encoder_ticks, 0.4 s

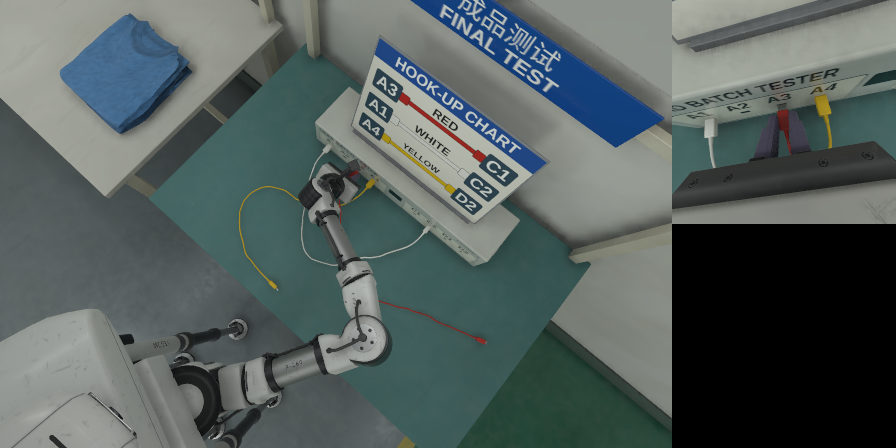R joints 18 102 -104 105 56 -62 -98, 795 313 51, 62 21 -75, 33 -94 1, 15. Torso joints 567. Base. Camera 561 1 1141, 11 19 -98, 87 -50 0
2253,3207,869,3242,2681,1343,929,15,567,0,0,2048

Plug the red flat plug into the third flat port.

2245,3203,868,3220,2686,1350,914,0,567,0,0,2048
